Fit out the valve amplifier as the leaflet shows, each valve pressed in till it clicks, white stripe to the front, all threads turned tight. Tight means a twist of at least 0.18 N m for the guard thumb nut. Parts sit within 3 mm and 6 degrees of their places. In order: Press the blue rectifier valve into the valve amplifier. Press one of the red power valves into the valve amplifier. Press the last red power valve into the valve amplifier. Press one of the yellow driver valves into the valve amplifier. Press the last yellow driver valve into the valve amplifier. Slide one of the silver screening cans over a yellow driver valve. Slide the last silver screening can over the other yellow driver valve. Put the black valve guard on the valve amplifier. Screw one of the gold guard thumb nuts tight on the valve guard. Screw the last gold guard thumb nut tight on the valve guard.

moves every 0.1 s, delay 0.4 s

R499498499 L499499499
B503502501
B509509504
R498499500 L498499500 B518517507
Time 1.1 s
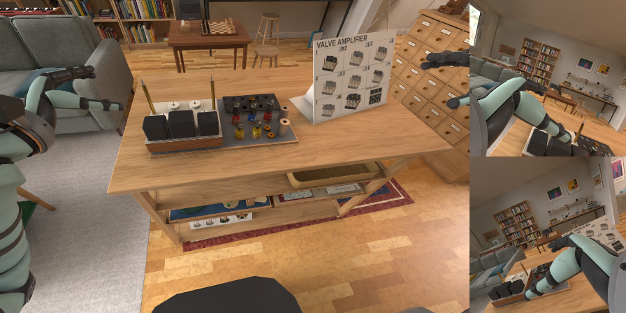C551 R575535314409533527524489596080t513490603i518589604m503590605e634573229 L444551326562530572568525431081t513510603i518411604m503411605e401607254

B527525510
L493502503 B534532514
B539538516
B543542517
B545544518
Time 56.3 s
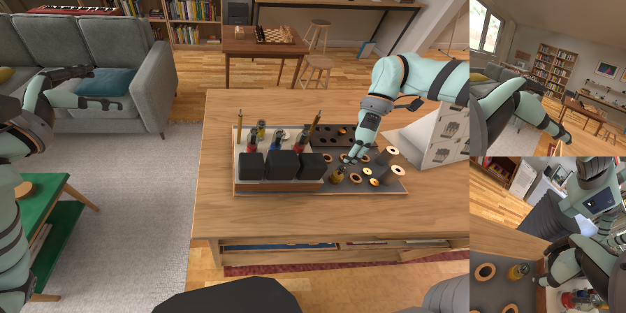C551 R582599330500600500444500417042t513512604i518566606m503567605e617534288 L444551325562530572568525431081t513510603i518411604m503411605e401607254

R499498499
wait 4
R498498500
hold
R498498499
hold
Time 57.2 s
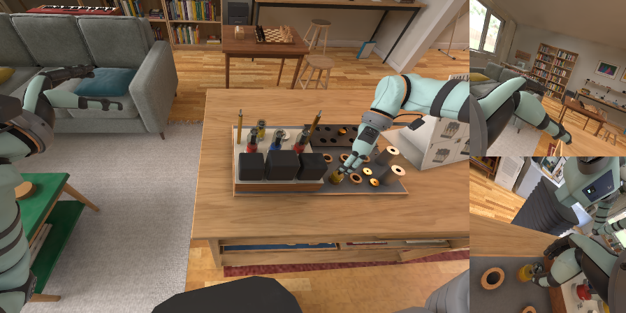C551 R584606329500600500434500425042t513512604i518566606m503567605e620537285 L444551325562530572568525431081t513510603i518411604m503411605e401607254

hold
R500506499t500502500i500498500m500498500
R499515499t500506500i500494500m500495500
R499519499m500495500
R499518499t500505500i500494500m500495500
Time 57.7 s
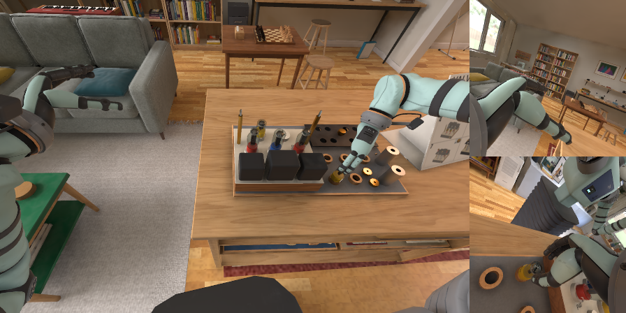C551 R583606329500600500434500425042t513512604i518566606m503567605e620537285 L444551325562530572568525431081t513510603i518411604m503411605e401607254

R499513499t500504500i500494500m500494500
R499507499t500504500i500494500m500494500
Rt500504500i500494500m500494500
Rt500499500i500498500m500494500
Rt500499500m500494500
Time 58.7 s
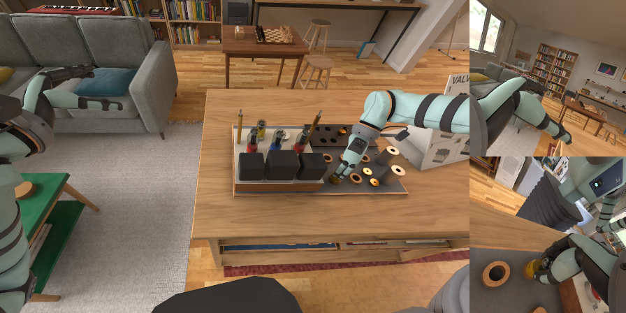C551 R583616329500600500434500425025t513517605i518556606m503554606e619541288 L444551325562530572568525431081t513510603i518411604m503411605e401607254

R498477499500490500500t503523493
R497473501500482500500t503524492i500483494
R494470504500476500500t503525491i500482493m500492497
R491468506500472500500t503528490i499480493m501491497
R489467508500471499500t504530488i498479491m501490496
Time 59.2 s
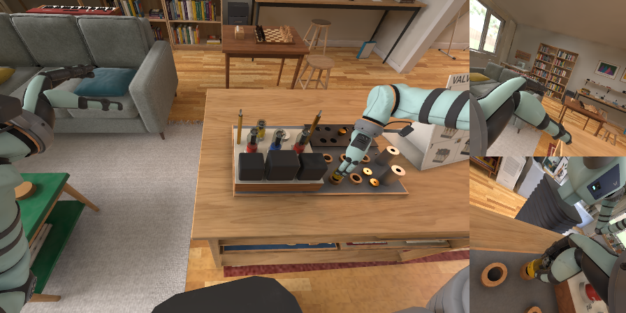C551 R583611329500600500437500422022t512520605i517554606m503554605e619540287 L444551325562530572568525431081t513510603i518411604m503411605e401607254

R487468509500471499500
R485469510500471500500
R484470511500471500500
R484471513500471499500
R482472514500471499500
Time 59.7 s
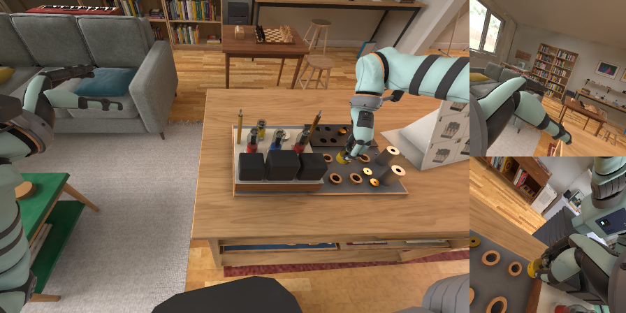C551 R579595332500600500481500402021t512521604i518554606m504554605e613534293 L444551325562530572568525431081t513510603i518411604m503411605e401607254

R481474514500471500500
R480476515500470500500
R479478516500470500500
R478480517500471500500
R476484519500471500500
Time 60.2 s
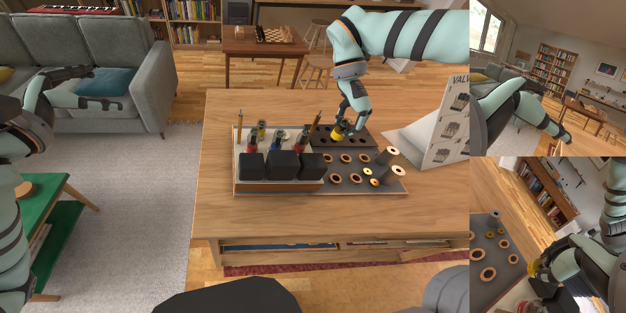C551 R570580340500600500536500407020t512521604i520554606m504554605e599523301 L444551325562530572568525431081t513510603i518411604m503411605e401607253

R475489520500471500500
R475496520500471500500
R476504520500471500500
R480514517501471500500t505530488
R483523514501470501500
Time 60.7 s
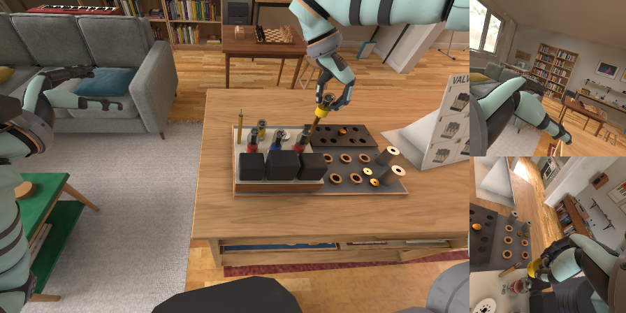C551 R558570350500600500580500440020t512521604i520554606m504554605e581512305 L444551325562530572568525431081t513510603i518411604m503411605e401607254

R488529509500470501500
R492531506500471501500
R495532503500472501500
R497531501501473501500
R499525500501478501500
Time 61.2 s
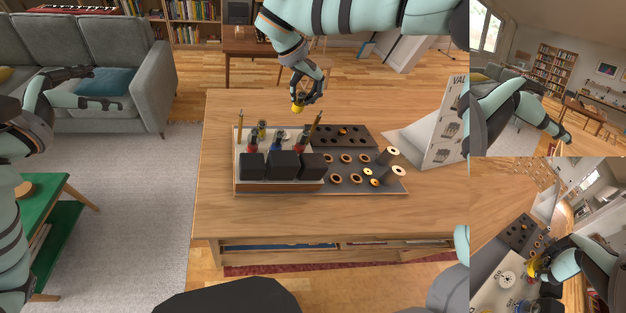C551 R547577360501600500600499492021t513521604i520554606m504554605e572513309 L444551325562530572568524431081t513510603i518411604m503411605e402607253

R500519499500484501500
R500515499500490501500
R501512499500496501500
R501506499t506530488
hold
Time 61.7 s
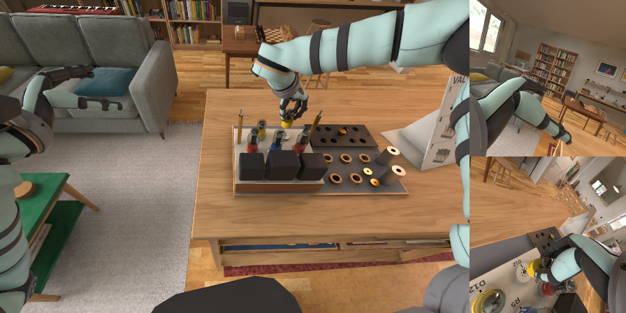C551 R544593362501600500592499539020t513521604i520554606m504554605e577521311 L444551325562530572568525431081t513510603i518411604m503411605e401607253

hold
R500498498
hold
hold
hold
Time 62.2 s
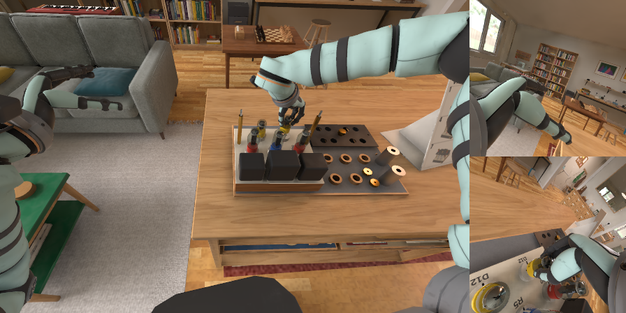C551 R544598362500600500589500545020t515520605i520554606m504553605e579523312 L444551325562530572568525431081t513510603i518411604m503411605e401607253

Rt502530488m500492497
hold
R501499499
hold
R501498499
hold
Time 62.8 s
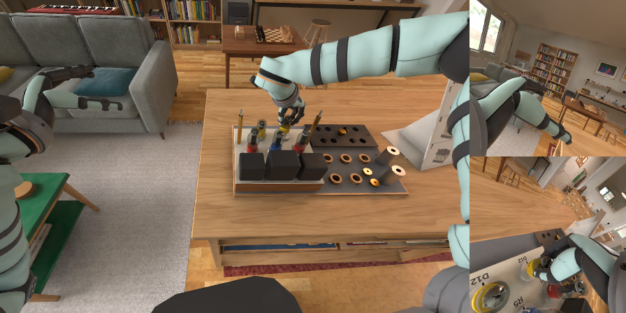C551 R544598362500600500589500545020t516520605i520554606m504553605e579523312 L444551325562530572568525431081t513510603i518411604m503411605e402607253

hold
R502501500500498500500
R503503500500497500500
R503504499
R501504499
R500504499
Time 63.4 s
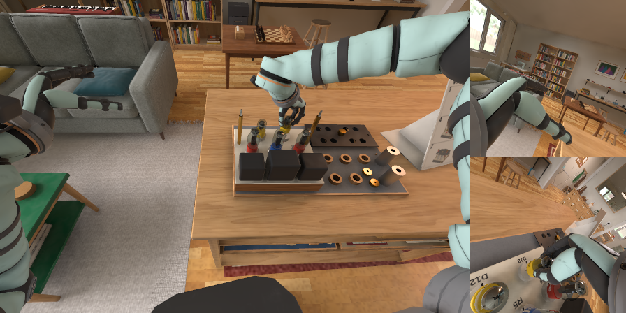C551 R545598362500600500589500545020t515520605i520554606m504553605e579523311 L444551325562530572568525431081t513510603i518411604m503411605e401607253

R500503499t501530488i497478491
R501501499
hold
hold
hold
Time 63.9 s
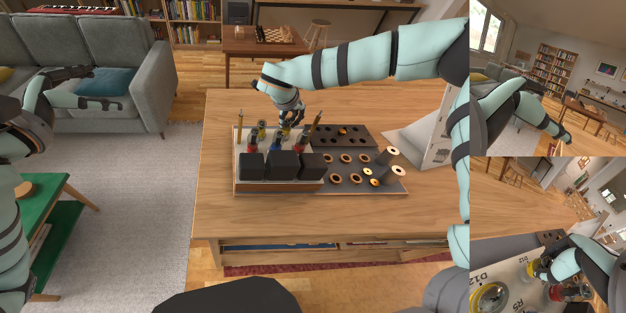C551 R545601362500600500588500547020t515520605i520554606m504553605e580525312 L444551325562530572568525431081t513510603i518411604m503411605e401607253

R500499499
hold
hold
hold
R501500499500496500500t500530488i501478491
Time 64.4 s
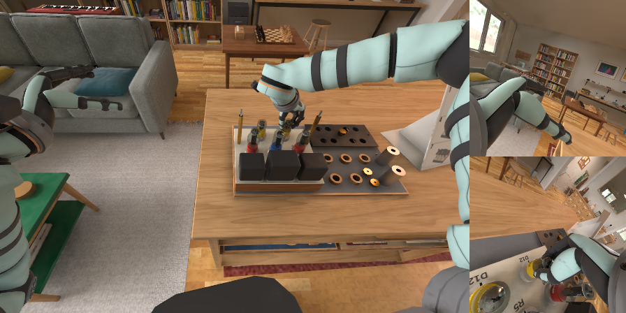C551 R546602362500600500588500547021t515520605i516554606m503554605e580525312 L444551325562530572568525431081t513510603i518411604m503411605e402607253

R501502499500492500500
R501504499500494500500
R501507499
R501511499
R501513499t505530489i495481492m500491496
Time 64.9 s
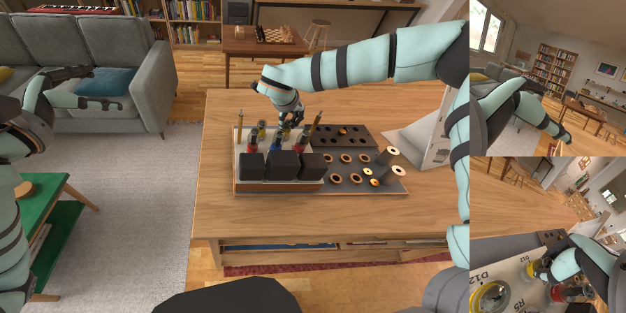C551 R545602362500600500587500549021t515520605i517554606m503553605e580526312 L444551325562530572568525431081t513510603i518411604m503411605e402607253

R502513499
R502511499
R503507498
R503503498
R503499497
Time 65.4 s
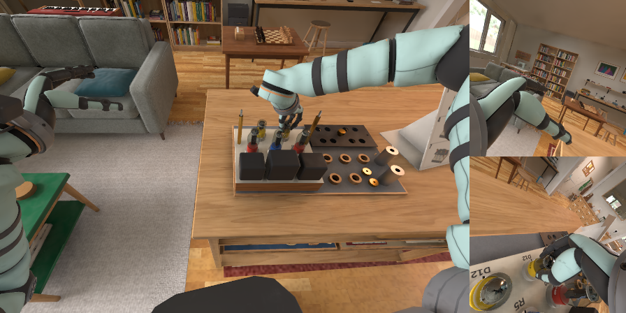C551 R545604364500600501584500554020t510521604i521553605m504554605e581527313 L444551326562530572568525431081t513510603i518411604m503411605e402607255

R503496497
R503496497
hold
hold
hold
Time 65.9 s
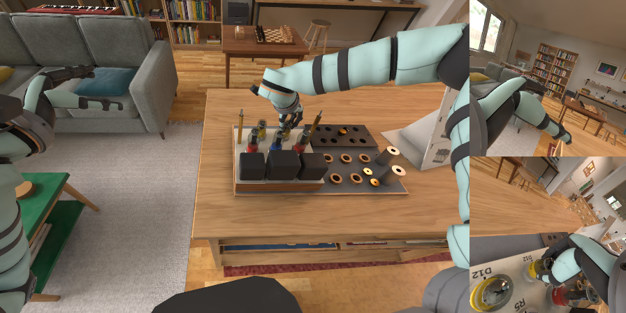C551 R545603363500600500584500554021t509520604i517554605m503554605e581526312 L444551325562530572568524431081t513510603i518411604m503411605e402607254

hold
R502497498500505500500t506528490i500481493m501491496
R502498498500510500500t506527491i500482494m501492497
R502498497500512500500t506526492i500483494
R502499498500512499500t506525492i499484494
R502499498500512499500t506524492i499485494
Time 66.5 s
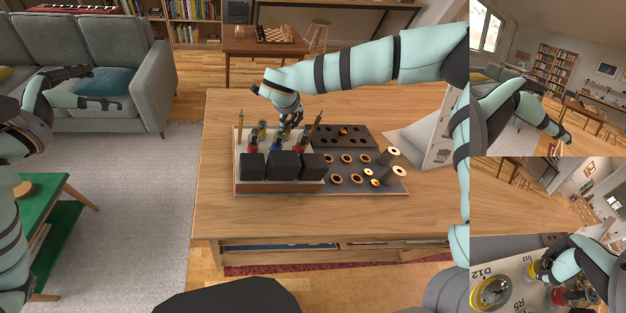C551 R545603362500600500584500555021t509520604i517554605m503554605e582525311 L444551325562530572568524431081t513510603i518411604m503411605e402607253

R502500497500511500500
Rt509524493i498487495
hold
hold
Rt511523493
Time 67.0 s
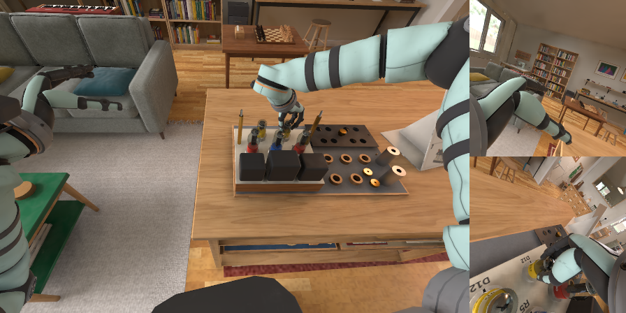C551 R545603363500600500593499538020t507520604i519552605m503555605e577526313 L444551325562530572568524431081t513510603i518411604m503411605e402607253

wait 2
R501499498t506512498i499494498m500496498
R501498498500502500500t499500500i500499500m500499500
R501498498t500499500i500501500m500501500
R501499498500502500500t500499500i500502500m500501500
R500499498500506500500t501499500i500502500m500502500
R500499498500511500500t501498500i500503500m500503500
R500499498500514500500t504495500i499509500m500506500
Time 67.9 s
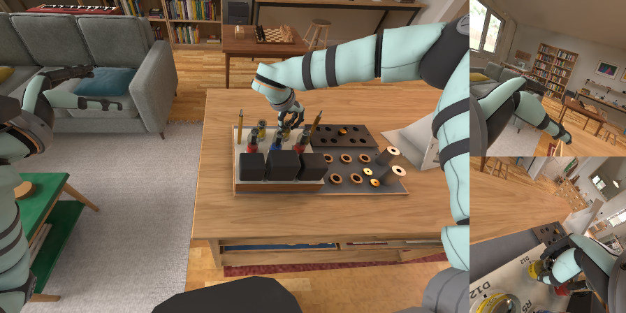C551 R545603363500600501595500533022t505519604i520552605m504555606e576527313 L444551325562530572568525431081t513510603i518411604m503411605e402607253

R500499498500515500500t505497500i498509499
R500499498500516500500t505499501i498506500
R501499498500516500500t504502500
R500498498500514500500
R500498498500511500500i500499500
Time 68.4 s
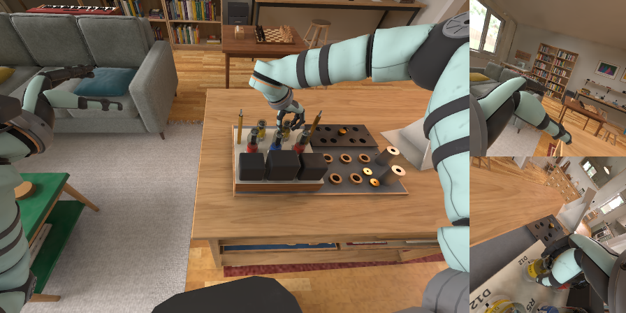C551 R545603362500600500599500516032t507515604i519559606m504560606e574528314 L444551325562530572568525431081t513510603i518411604m503411605e402607253

R501499499500507500500
hold
hold
Rt501502500i500497500m500496499
Rt501504500i500495500m500494499
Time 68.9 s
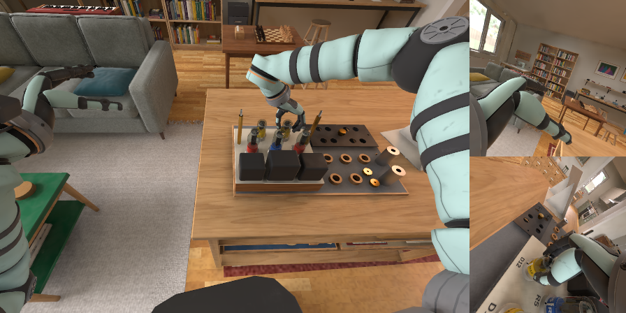C551 R545603362500600500600500490033t512516604i518563605m503562606e570530316 L444551325562530572568525431081t513510603i518411604m503411605e402607253

R500498499i500495500m500494500
Rt500504500i500495500m500495500
Rt500499500i500495500m500496500
Rt500501500i500499500m500499500
Rt501511498i500493498m500497499
Rt502523493i499487495m500494497
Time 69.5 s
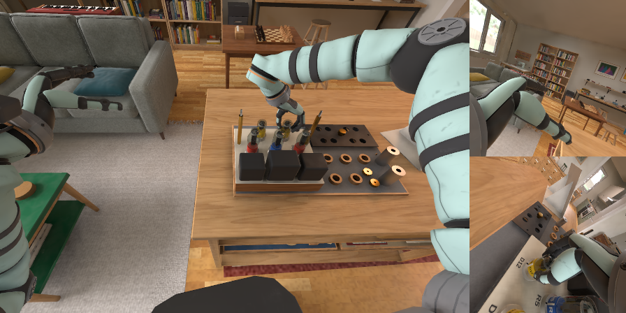C551 R545603362500600500599500489026t513519604i518558605m504557605e569530316 L444551325562530572568525431081t513510603i518411604m503411605e402607253

Rt503530489i499482493m500491496
Rt503528489
Rt503528489i499481493m501490496
hold
hold
hold
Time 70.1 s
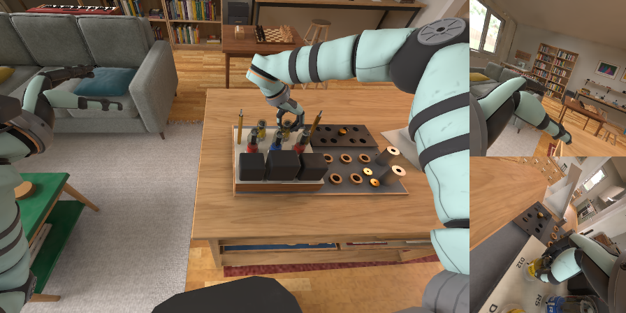C551 R545603362500600500599500489021t513522604i518555605m503555605e569530316 L444551325562530572568525431081t513510603i518411604m503411605e402607253

hold
hold
R501496498
R501495498
R500494499
R500494499
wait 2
R501498499
hold
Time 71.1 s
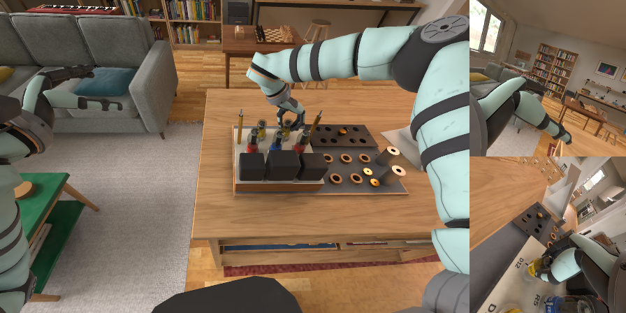C551 R545602362500600500599500489021t513522604i517556605m504555605e569529316 L444551325562530572568525431081t513510603i518411604m503411605e402607253

hold
hold
R500496499500505500500
R500494499500510500500
R501495498500511500500
R501497498500511500500
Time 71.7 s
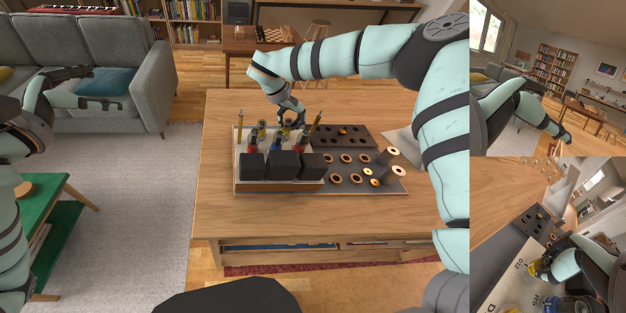C551 R545601362500600500599500489021t513522604i517556605m504555605e569529315 L444551325562530572568525431081t513510603i518411604m503411605e402607253

R501499499501511500500
R500501499501509500500
R500503499500505500500
R501504499
hold
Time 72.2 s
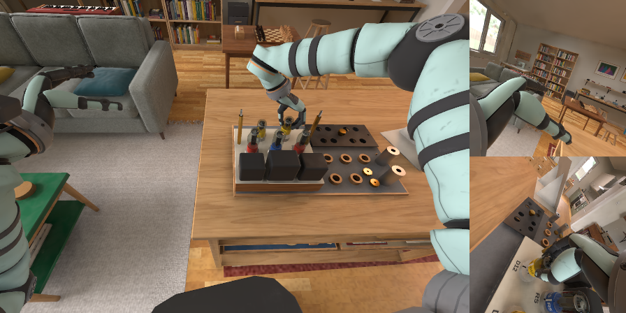C551 R545600362500600500596500474021t513522604i517556605m504555605e567529316 L444551325562530572568525431081t513510603i518411604m503411605e402607253

hold
hold
hold
hold
R500502499
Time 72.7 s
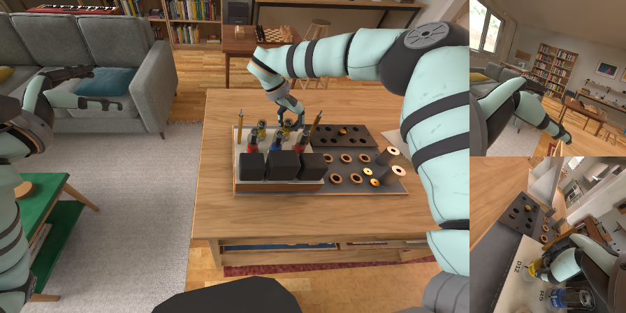C551 R545602362500600500594500465021t513522604i517556605m504555605e566531317 L444551325562530572568525431081t513510603i518411604m503411605e402607253

R500505499e499509502
R500506499
R500507498
R501510499
R501512499
hold
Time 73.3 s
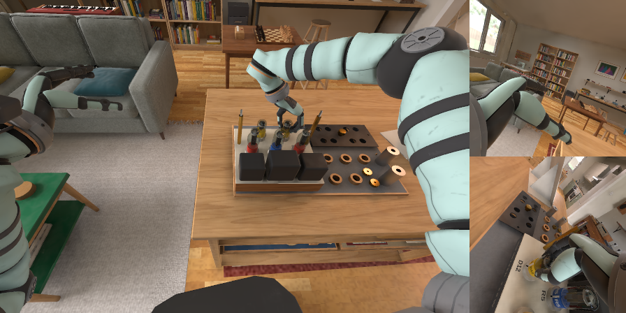C551 R545603362500600500594500465021t513522604i517556605m504555605e566533317 L444551325562530572568525431081t513510603i518411604m503411605e402607253

hold
R501506499
R501502499
R501498499
R501495499
R501495499
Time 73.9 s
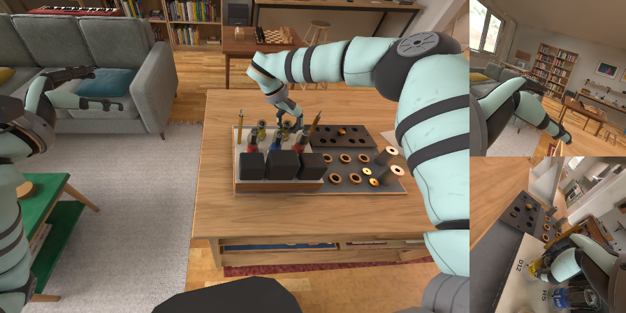C551 R545604363500600501594500465021t513521604i517555605m504555604e566534319 L444551326562530572568525431081t513510603i518411604m503411605e402607254

hold
hold
hold
hold
R500497498t501515496i500490497m500495498
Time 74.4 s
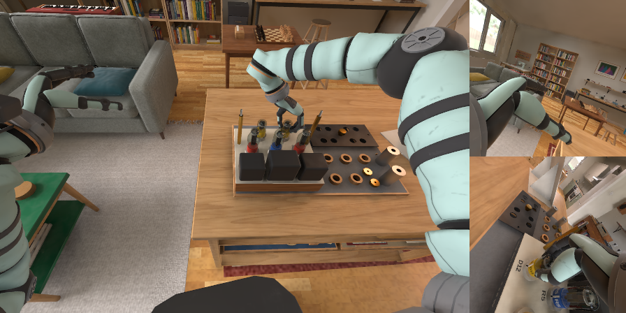C551 R545603362500600500594500465021t513521604i517555605m504555605e567533317 L444551325562530572568524431081t513510603i518411604m503411605e402607253

Rt500501500i500500501m500499500
R500488499t500499500i500501500m500501500
R501477499500499500500t500499500i500501500m500502500
R501463498501497499500t500498499i500502499m500502499
R503454497503496499500t500498500i500503500m500503500
R511452496505493499500t500493500i500509500m500508500
R521455495505491498500t500490500i500511500m500511500
R533464492505490498500t500492500m500510500
